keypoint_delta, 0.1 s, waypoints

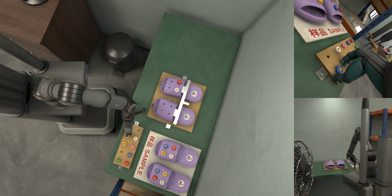R -90 1210 19, 0 100 0, -16 0 -99, 35, tips 13 15 104, 17 63 105, 3 62 105. Base. Camera 1236, 0 99 15, 100 0 0

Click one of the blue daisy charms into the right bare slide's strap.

R500502500500501495501501504t500503500i500498500m501498501 B500500500
